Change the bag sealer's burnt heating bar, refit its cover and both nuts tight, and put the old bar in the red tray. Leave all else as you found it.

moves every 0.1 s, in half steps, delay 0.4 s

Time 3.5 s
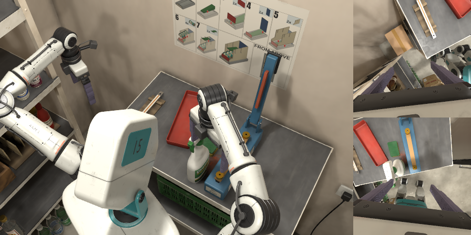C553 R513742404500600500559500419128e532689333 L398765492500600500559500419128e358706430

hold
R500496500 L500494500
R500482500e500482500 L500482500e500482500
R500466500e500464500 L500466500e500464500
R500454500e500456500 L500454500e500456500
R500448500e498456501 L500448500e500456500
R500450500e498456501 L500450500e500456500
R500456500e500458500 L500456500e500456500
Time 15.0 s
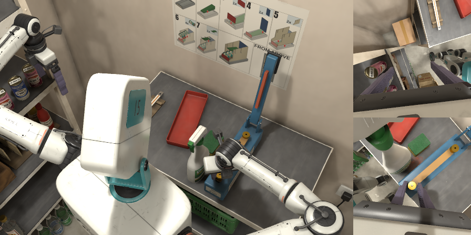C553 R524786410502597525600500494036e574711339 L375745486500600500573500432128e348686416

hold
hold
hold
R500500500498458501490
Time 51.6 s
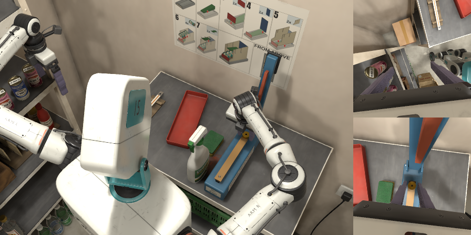C553 R552786451518597517568500427037e557712369 L375745486500600500573500432128e348686416

R500500500500388500500e540514456
R500500500500386500500
R500500500500390500500e523520474
R500500500500392500490
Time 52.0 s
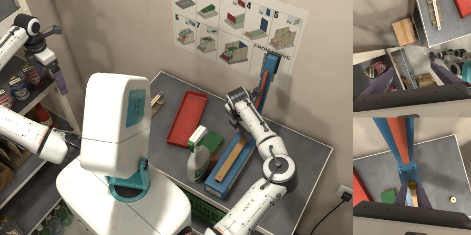C553 R552786451519597517569500427026e560713366 L375745486500600500573500432128e348686416

R500500500500392500500
R500500500500394500500
R500500500500416500510e485514521
R502500499500454500500
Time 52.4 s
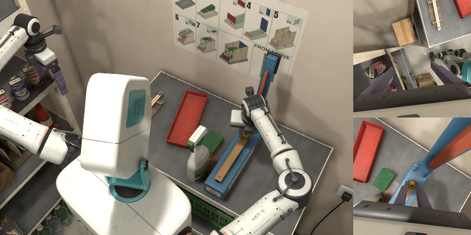C553 R552786451499597525600500504026e565718360 L375745486500600500573500432128e348686416

R502500499500482500500
hold
hold
hold
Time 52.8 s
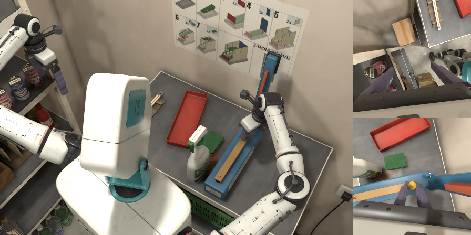C553 R551786451483597519575500566026e563721364 L375745486500600500573500432128e348686416

hold
hold
hold
R498500501499546498500
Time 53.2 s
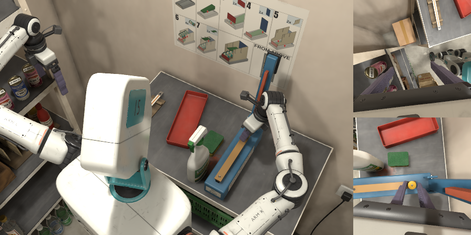C553 R552786451482597518572500569036e563721364 L375745486500600500573500432128e348686416

R498500501499590498500e516478474
R500498500502606499500
R502498499501608502500
R501500502500608503500e489472508
R501500502498610501500
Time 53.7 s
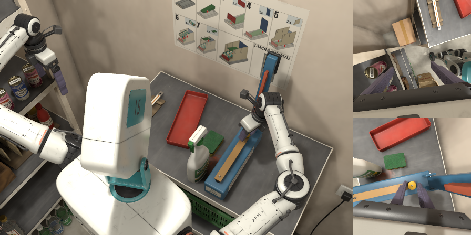C553 R551786451490597523591500542036e564719361 L375745486500600500573500432128e348686416

R500500500500614500500
R499500498500616500500e460486544
R502500499500594500483
R500500500500552500500
